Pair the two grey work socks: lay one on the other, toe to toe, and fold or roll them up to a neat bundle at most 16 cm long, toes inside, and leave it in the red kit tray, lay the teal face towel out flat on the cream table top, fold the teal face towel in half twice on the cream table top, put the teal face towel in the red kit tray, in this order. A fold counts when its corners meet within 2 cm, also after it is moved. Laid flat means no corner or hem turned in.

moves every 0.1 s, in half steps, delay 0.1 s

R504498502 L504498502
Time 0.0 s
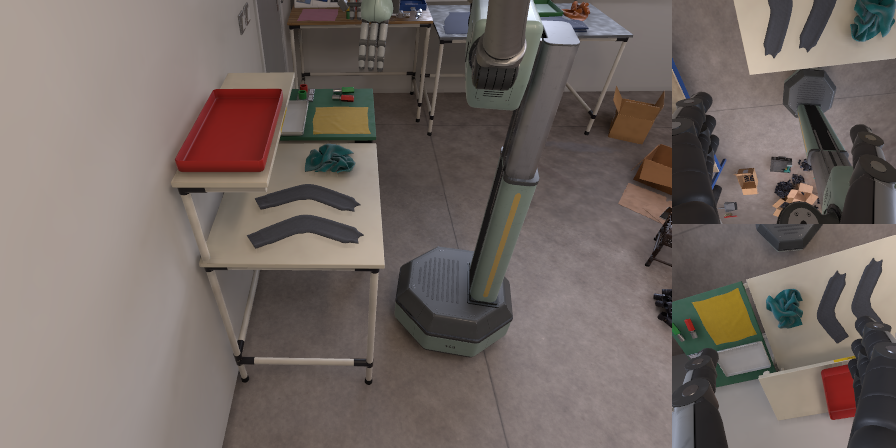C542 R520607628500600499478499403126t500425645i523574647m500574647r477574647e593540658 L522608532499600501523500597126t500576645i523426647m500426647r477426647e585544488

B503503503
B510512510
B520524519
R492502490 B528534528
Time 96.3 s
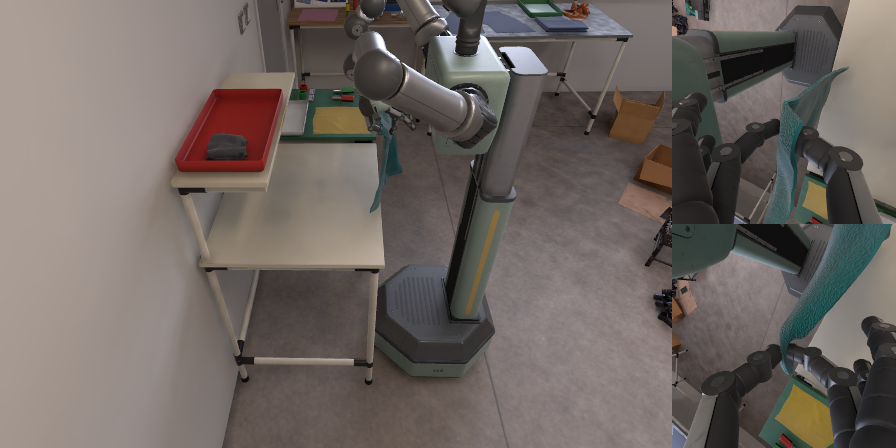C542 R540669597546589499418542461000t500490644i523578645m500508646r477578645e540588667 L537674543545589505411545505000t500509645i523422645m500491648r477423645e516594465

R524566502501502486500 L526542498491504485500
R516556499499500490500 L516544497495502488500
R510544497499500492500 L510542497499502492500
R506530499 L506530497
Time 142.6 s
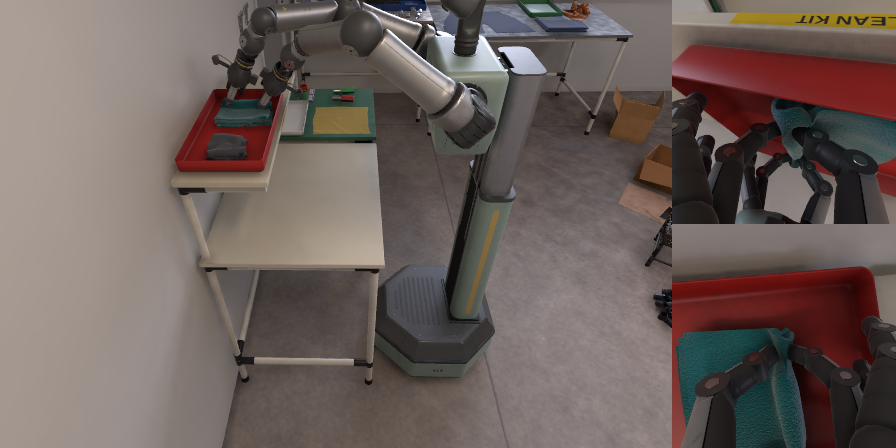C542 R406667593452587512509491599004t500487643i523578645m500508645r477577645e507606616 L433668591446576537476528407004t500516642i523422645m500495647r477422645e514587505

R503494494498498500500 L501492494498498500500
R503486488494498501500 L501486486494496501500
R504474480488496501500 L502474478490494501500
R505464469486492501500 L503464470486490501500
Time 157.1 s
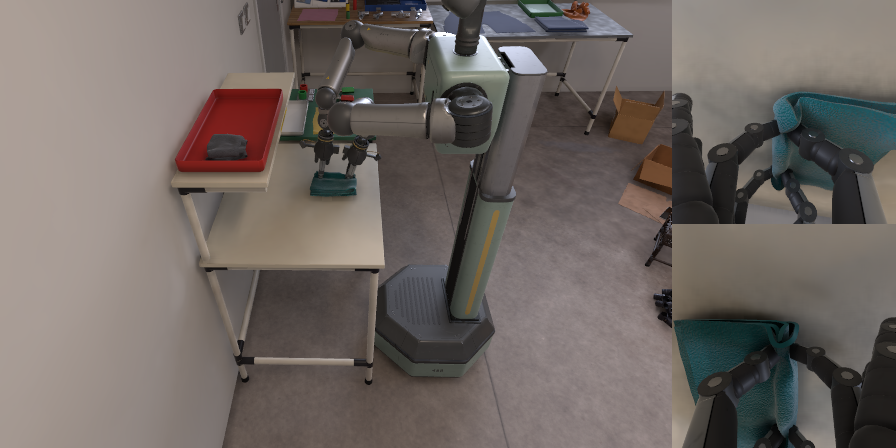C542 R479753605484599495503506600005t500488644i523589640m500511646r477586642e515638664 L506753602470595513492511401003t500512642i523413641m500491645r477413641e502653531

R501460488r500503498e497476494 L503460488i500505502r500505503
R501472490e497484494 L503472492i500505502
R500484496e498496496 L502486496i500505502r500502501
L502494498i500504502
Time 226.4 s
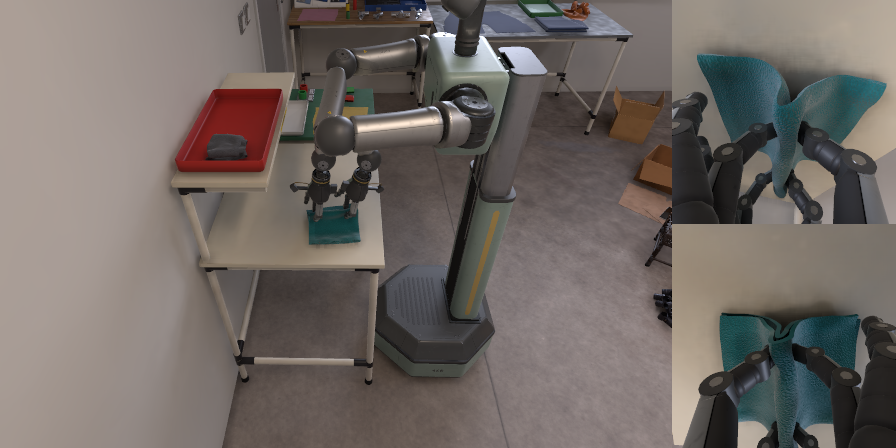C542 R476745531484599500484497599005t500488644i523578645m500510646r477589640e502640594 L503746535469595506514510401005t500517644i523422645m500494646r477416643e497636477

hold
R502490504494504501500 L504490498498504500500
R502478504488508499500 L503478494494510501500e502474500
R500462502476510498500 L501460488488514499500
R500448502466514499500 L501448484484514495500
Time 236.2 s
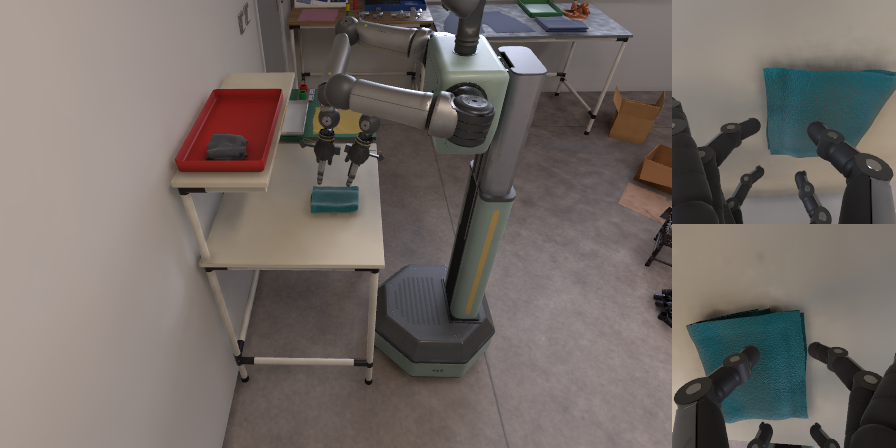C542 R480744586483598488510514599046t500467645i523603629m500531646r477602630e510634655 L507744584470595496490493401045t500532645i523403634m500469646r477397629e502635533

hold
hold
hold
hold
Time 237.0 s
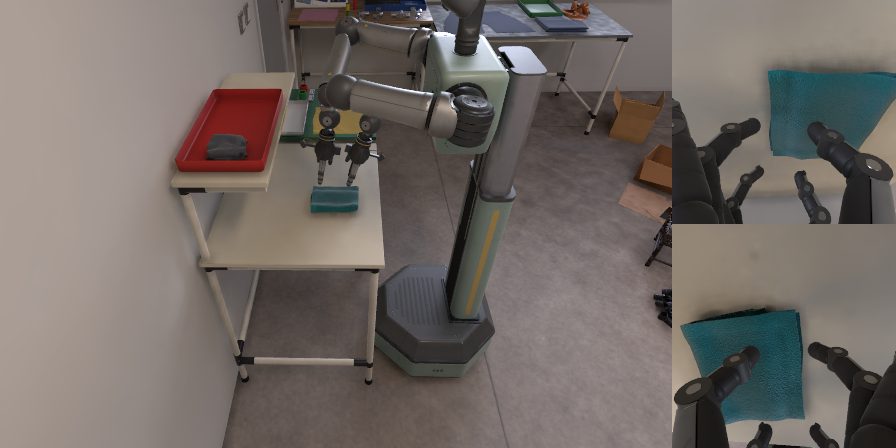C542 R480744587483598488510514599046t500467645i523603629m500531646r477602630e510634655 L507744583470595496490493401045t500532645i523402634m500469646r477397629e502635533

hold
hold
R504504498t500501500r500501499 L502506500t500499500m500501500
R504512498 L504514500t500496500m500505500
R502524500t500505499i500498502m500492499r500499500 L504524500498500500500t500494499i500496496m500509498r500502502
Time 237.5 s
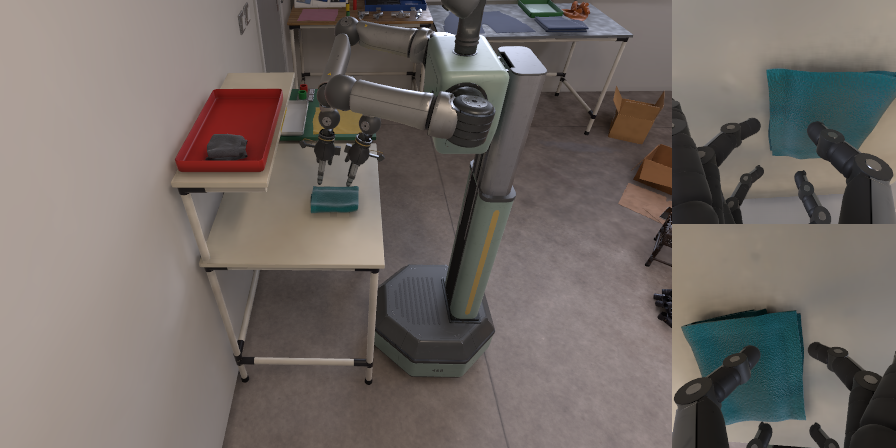C542 R480745586483598488510514599046t500468645i523603629m500531646r477601630e510635655 L507745583470595496491493401044t500532645i523402634m500470646r477397629e503636533

R502534500498498502500t500501500i500500499m500500501r500501498 L502534500t500499500i500495496m500501500r500500501e508518519
R502540500t500501500i500500499m500499500 L502540502498500502500t500499500m500500501e508522521
R502538500498500500500t500507499i500498502m500490498r500502498 L504538502496500502500t500492499i500497497m500510498r500502502e508530517
R502526498t500500501i500501499m500499500r500504496 L504528502t500499500i500497497m500500501r500500499e503530506
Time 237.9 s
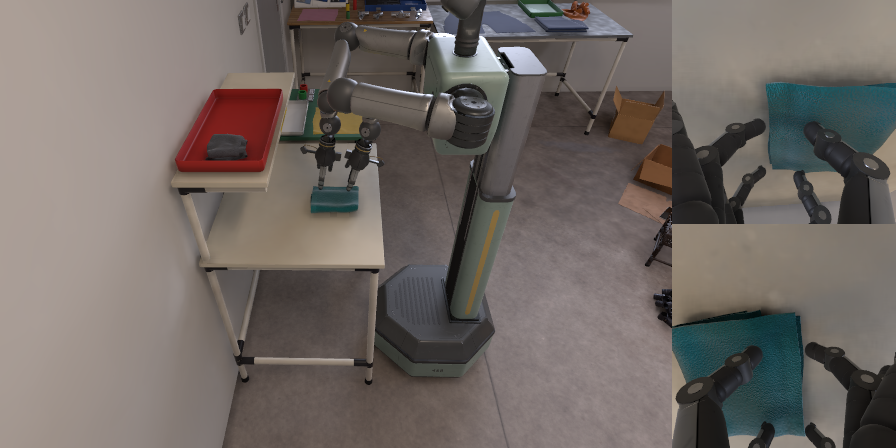C542 R480752587483598487509515599041t500470644i523602629m500529646r477598633e509641655 L507753584469595494491491401038t500529644i523400631m500474646r477398630e504641537

R504518498t500503500i500500501m500496500 L502518498t500497500i500498498m500505499r500499499e500530496
R504508496t500511498i500497502m500486496r500502498 L502508496t500488497i500499499m500516495r500501501e497514494
R501504494t500502501i500501499m500498501r500505496 L501506494t500478492i500502502m500531486r500503503e497506494
R499500494502500500500t500504501i500502498m500498502 L501504494504500500500t500475491i500505504m500532484r500506505
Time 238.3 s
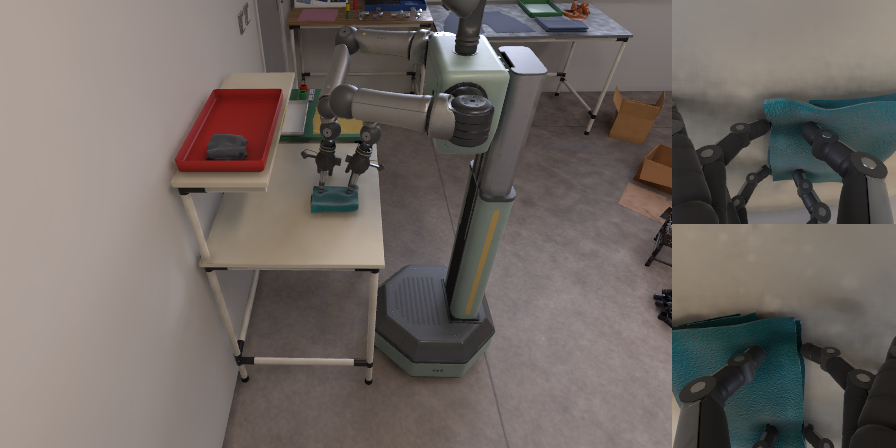C542 R481756586483598486509516598025t500475644i523600632m500518644r477597634e509643654 L507756583468595493491489401019t500523643i523402633m500486644r477401632e504644537

R499500494t500503501m500500502 L502504496t500478492i500506505m500523488r500507506
R499500494502500500500t500504501m500496501 L501504494504500498500i500507505m500519491r500507505
R499500494t500504501m500495500 L501504494t500482493r500505504
R499500494504502500500t500504500m500495500 L501504494t500481492i500505503m500521489r500505503
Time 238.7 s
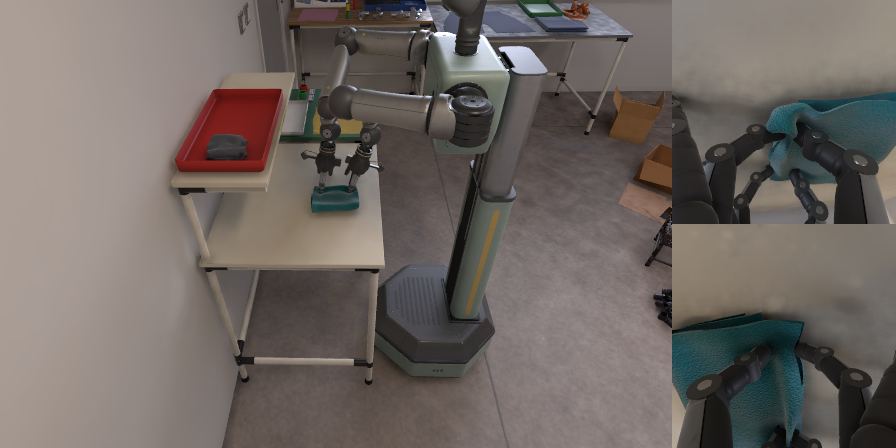C542 R480756585483598487509515599021t500479645i523602629m500518647r477601630e508642653 L507756583469595495491491401001t500514642i523407637m500495640r477408638e503644535

R499502494t500505500m500494499 L501504492502500500500i500503502r500505503
R499502494t500505500m500494500 L501506490m500522488
R499502494504500500500t500505500m500494500 L501506490502500500500t500481492r500504502
R499502494t500504500m500494500 L501506490r500504502
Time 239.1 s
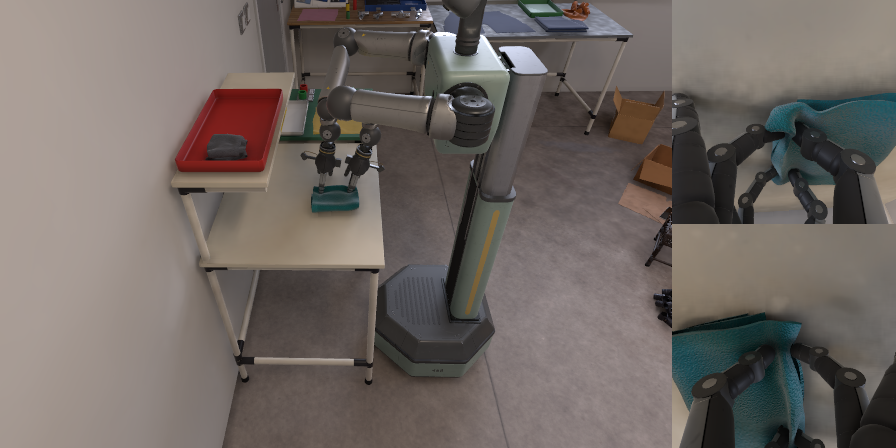C542 R480756584483598488510514599012t500483645i523602629m500513647r477602630e507642651 L507756582469595496491493401001t500514642i523411640m500495641r477413641e503644533

R499502494t500499500m500493499 L501506488t500481491r500504502
R499502494m500492499 L499506488502502500500t500481491m500524487r500504502
R499502492504500500500t500498500m500492499 L499506490r500504502
R499502490m500492499 L499506488
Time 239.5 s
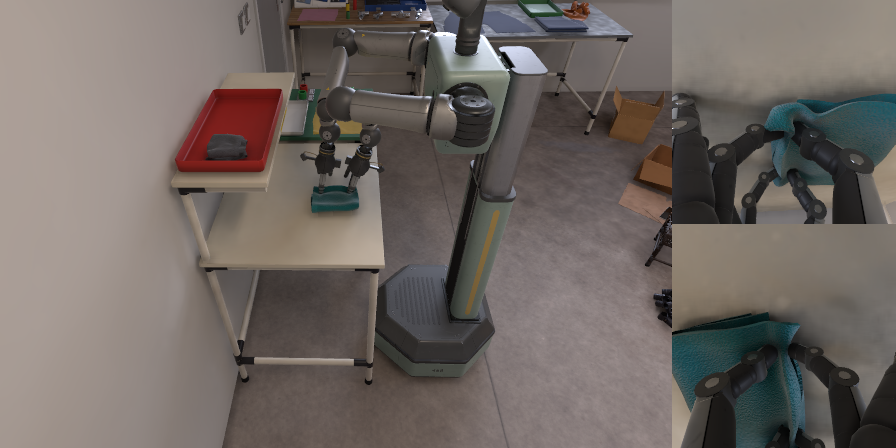C542 R480756583483598489509512599008t500484644i523602629m500509648r477602630e506642649 L507756581469595498490494401001t500513642i523412641m500494641r477418643e502643531

R499502492t500503499m500491496 Lr500503501
R499502494502502500500t500513495i500496504m500477487r500498501 L501506492
Rt500522490i500494505m500466477r500495504
Rt500525488i500494505m500463474r500493506 Lr500501500
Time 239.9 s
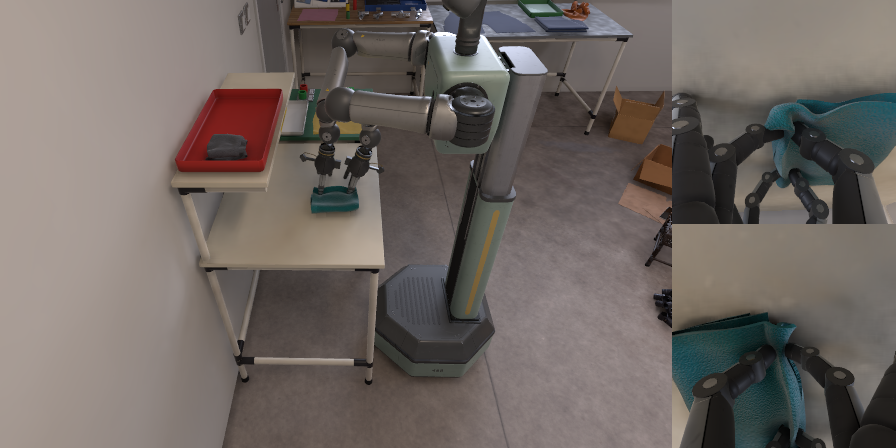C542 R480756582484598491510511599004t500484644i523601631m500506647r477599632e506642647 L507756581469595498490494401001t500513642i523413641m500494641r477422645e502643531

Ri500494505r500494504
Ri500494505r500496503
R502494496i500493505r500497502 L501498490
R501484492r500495503 L501488486
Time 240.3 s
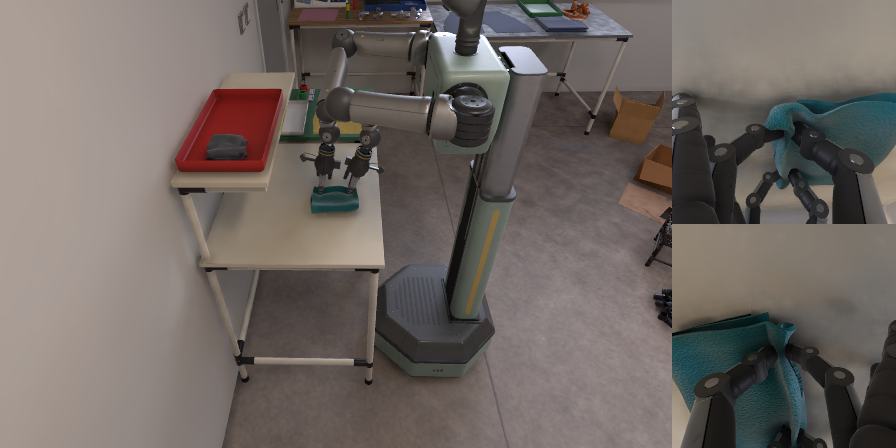C542 R480756582484598491510511599003t500485644i523594637m500506647r477592638e506642647 L507756580469595498490494401001t500513643i523413641m500494641r477423645e501643530

R499468486r500497502 L501472484502500500500
R501458484i500496503r500496502 L500460482t500480490
R501462484i500495503r500496502 L501462484t500484493i500498499m500518491r500501501
R501472488i500496502 L501472490t500490497i500499499m500510497r500502501
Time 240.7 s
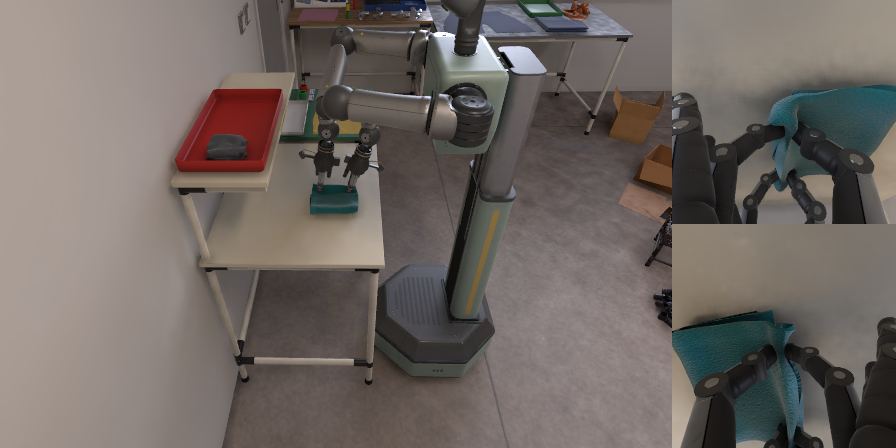C542 R479749579484598491510511599003t500485644i523589640m500506647r477587641e505638646 L507750577469595499490495401001t500514643i523414642m500495642r477423645e500638526

R502486496i500499500r500496502 Lt500492497m500507498
Ri500499501r500496502 L502496498i500499499r500501500
Ri500496502r500496502 Lt500490496i500502501m500509497r500499500
Ri500497501r500496502 Li500503502
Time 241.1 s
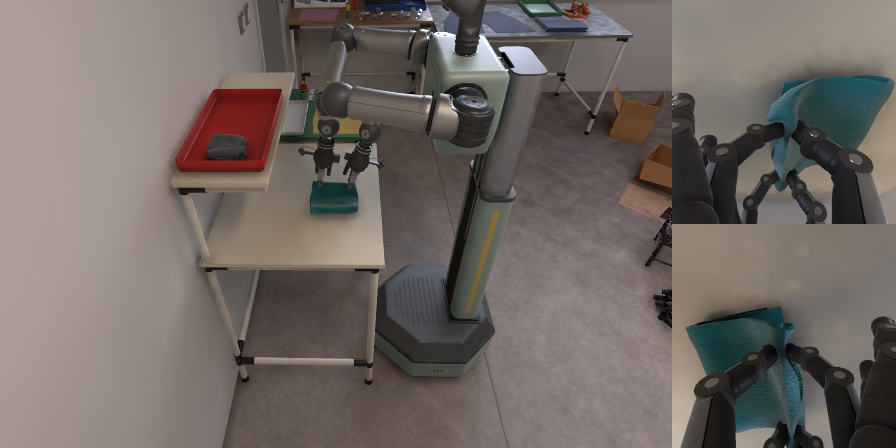C542 R479747579484598491510511599003t500485644i523586642m500506647r477582643e505637646 L507747577469595499490495401002t500514644i523413641m500494643r477424646e500637526

Ri500501499 Li500504502
R502498496i500499500 L502498498i500502501
R501492494i500497501 L501492494
R501484488r500499500 L501484488i500502501
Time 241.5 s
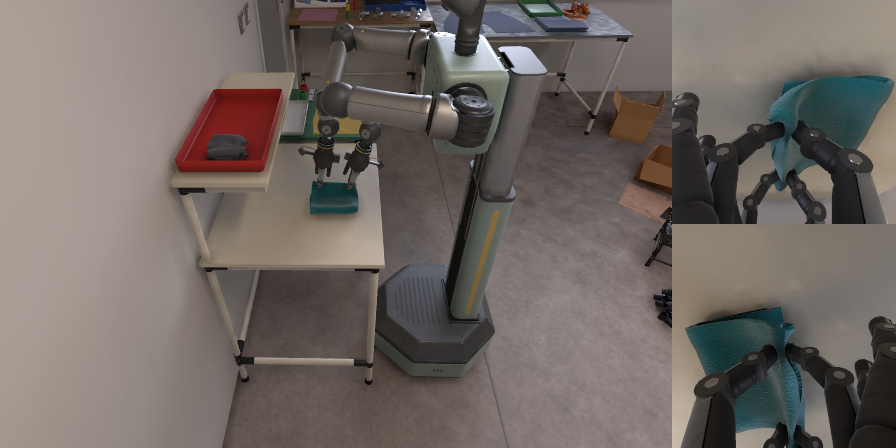C542 R479746578484598491510511599003t500485644i523583643m500506647r477579645e505637646 L507747576469595499490495401002t500514644i523417643m500495643r477423646e499637525

R500472480502500500500i500496502 L500472480
R499462472r500499500 L498462474502500500500
R501450464502500500500e493466467 L499450464e495446462
R498438456504498500500 L498438456502498500500i500501500e500420460
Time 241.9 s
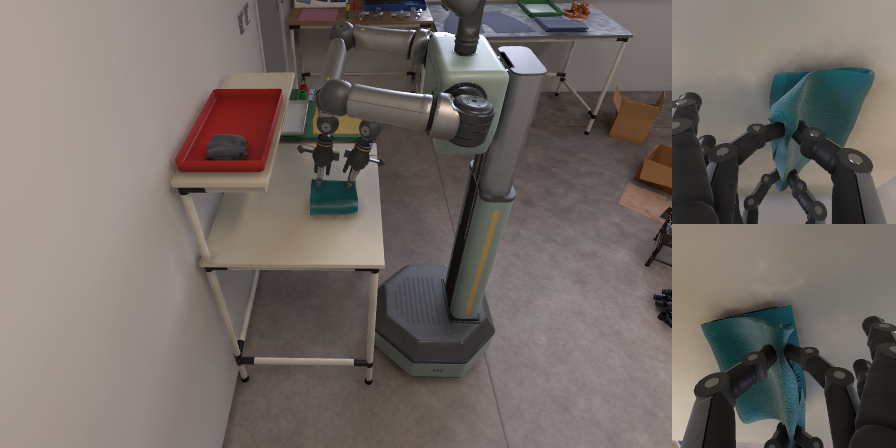C542 R479740574484598492510510599003t500485644i523578645m500506647r477578645e504631641 L506740572469595499489496401002t500514644i523418644m500495643r477423646e498629519

R498430452504498500500 L498430452504498500500e503422447
R497426448504500500500 L497426450i500501500e502434432
R499426448 L497426448t500488495i500503501m500511495e505442425
R497424446502500500500 L497424448502498498500t500486494m500514493e511442421
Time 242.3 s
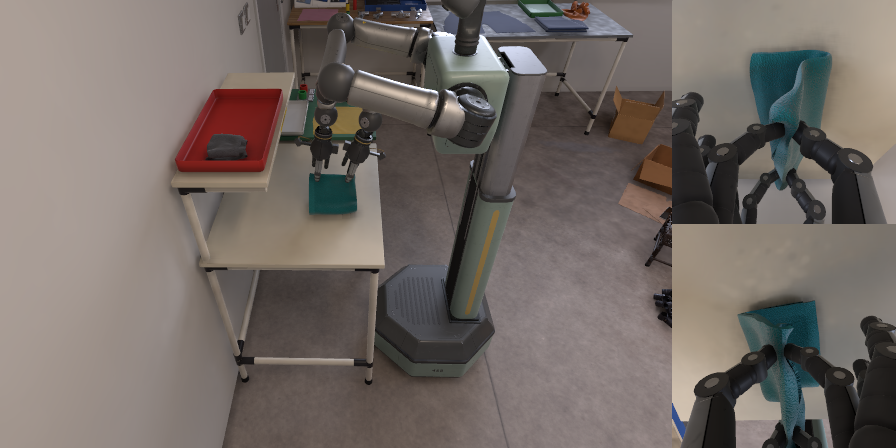C542 R478725564484599494509507599003t500485644i523578645m500506647r477578645e503622631 L505725562469595501490498401002t500514644i523420644m500495643r477423646e499614506

R497424448502498500500 L497424450t500483493m500518491
R497424448 L497424450t500485493m500516492
R499426450502498500500e515440448 L498428452t500484493m500518491e529442423
R498426452e519436446 L496428452500498498500t500481491m500522488e545430426
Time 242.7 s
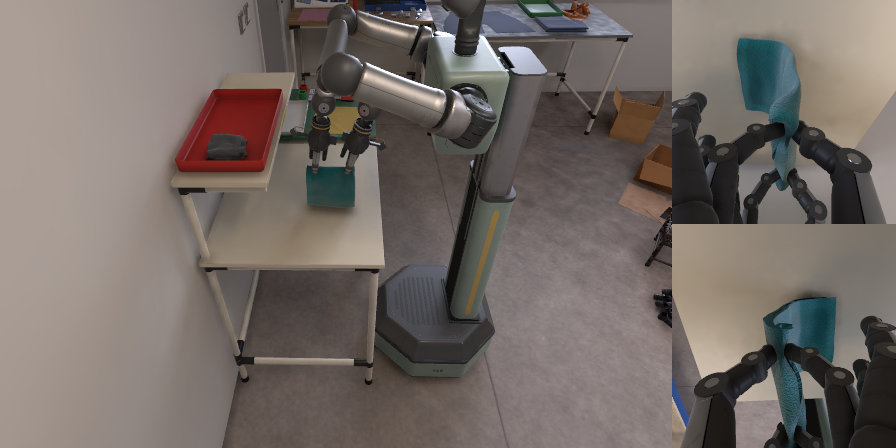C542 R477709552484599495508506599003t500485644i523578645m500506647r477578645e505611621 L504709551470595502490500400002t500514644i523422645m500495643r477423646e504601489

R498428454 L498428454500498496500t500482492m500520490e547440425
R500432456 L500430458499498494500t500489495i500502501m500512495r500501500e543460424
R498436460e522454458 L499436462499498494500e540472428
R499440464500498500500e526452457 L497440464499498494500t500489496m500510496e538478436
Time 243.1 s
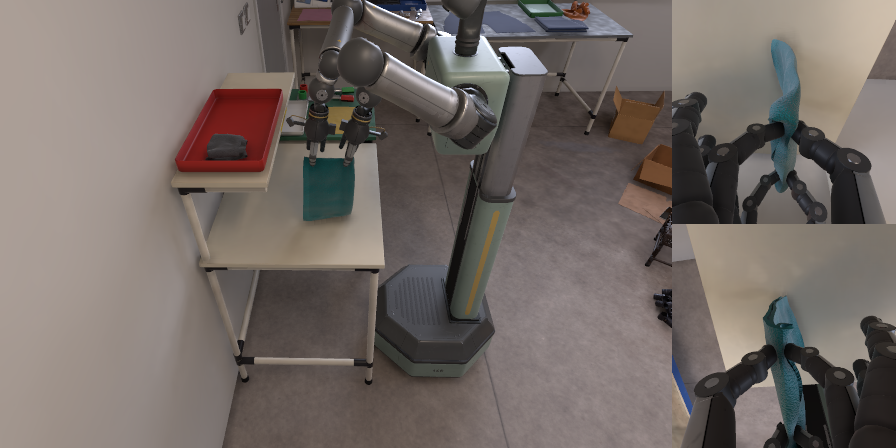C542 R476693542484599496508505600003t500486644i523578645m500506647r477578645e509600611 L504693541473596503492500400002t500514644i523423645m500494643r477424646e515590473

R501448470e521466466 L497450470i500500499r500499500
R502460478 L500460478500500496500i500499500
R499472486 L501472486m500511495
R499482492 L501482494t500489495i500499500
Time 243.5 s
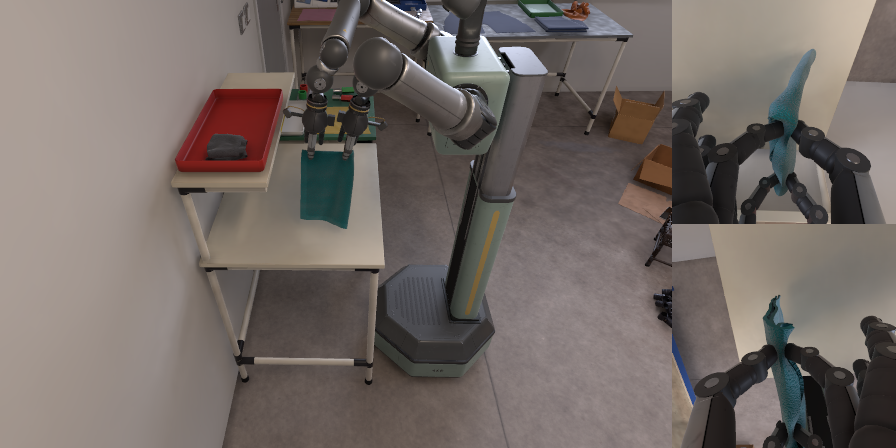C542 R476683536484599496507505600003t500486644i523578645m500506647r477578645e513595605 L503683534476597503492501400002t500513645i523423645m500494644r477423646e521588463

L502492498
L502496502498498500500r500500499
R504498502 L502498502
hold
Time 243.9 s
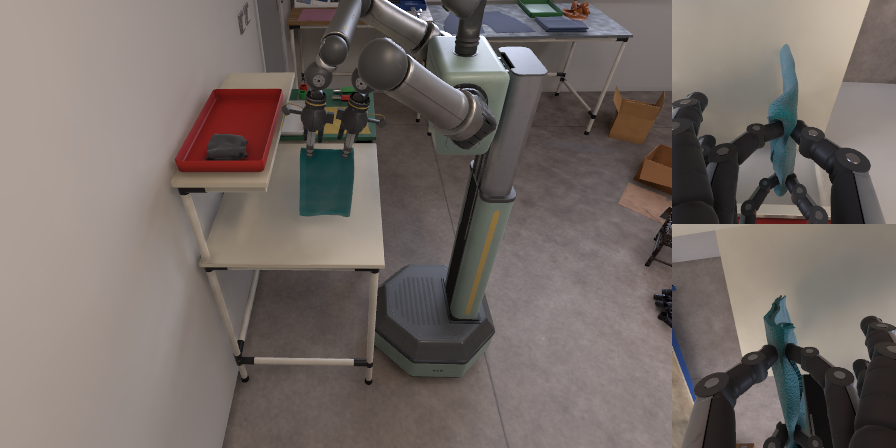C542 R475682535485599496507505600003t500486644i523578645m500506647r477578645e513594605 L503682534477597502492500400002t500513645i523423645m500494644r477423646e521587463

Lr500499500
hold
R502498504 L502500504
hold
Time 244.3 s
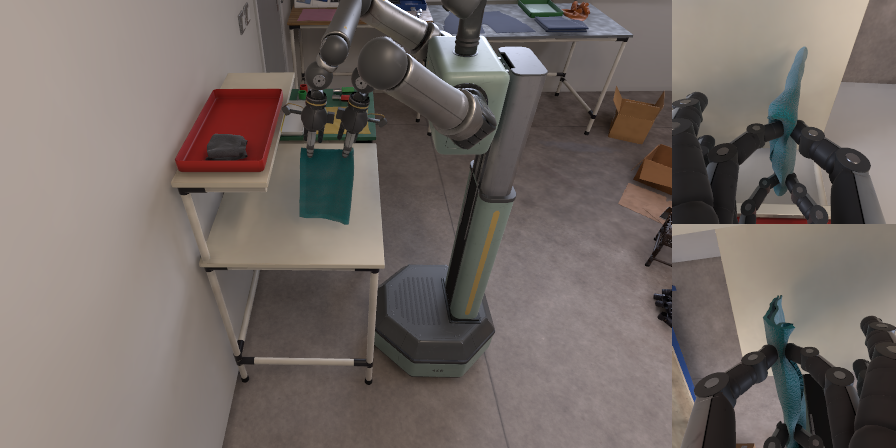C542 R475682535484599496507505600003t500486644i523578645m500506647r477578645e513594605 L503682534476597502493500400002t500513645i523423645m500494644r477422645e521587464

hold
hold
hold
hold
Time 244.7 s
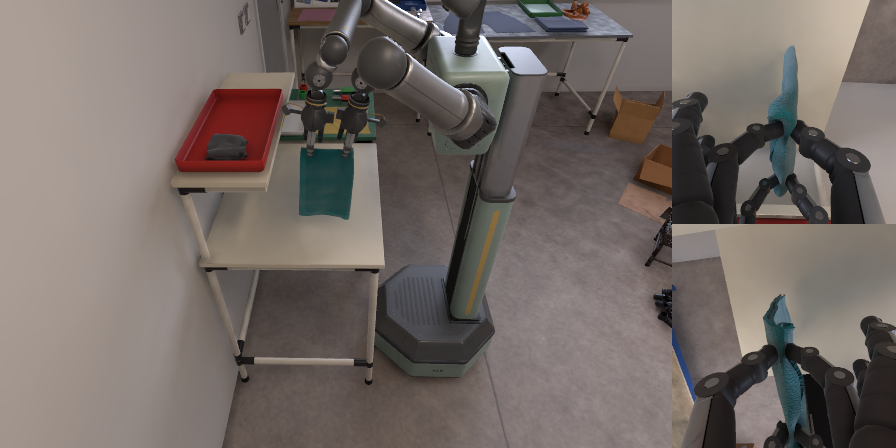C542 R475682535484599496507505600003t500486644i523578645m500506647r477578645e513594605 L503682534477597502493500400002t500513645i523423645m500494644r477422645e521587464

hold
hold
hold
hold
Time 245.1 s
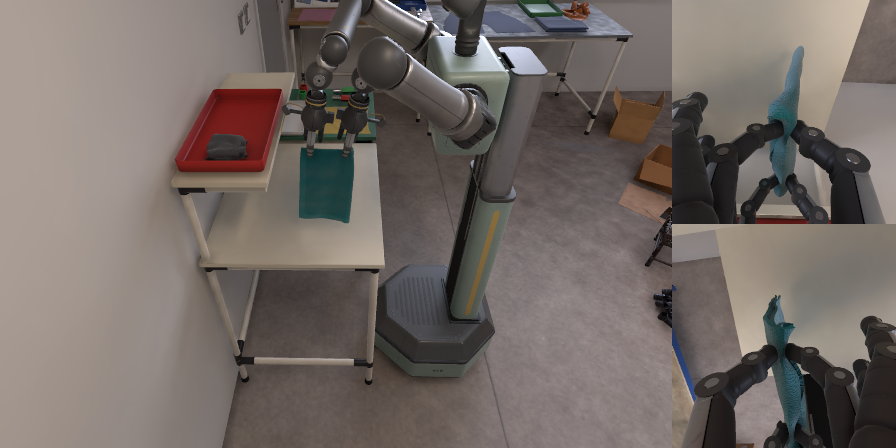C542 R475682535484599496507505600003t500486644i523578645m500506647r477578645e513594605 L503682534477597502493500400002t500513645i523423645m500494644r477422645e521587464

hold
hold
hold
hold
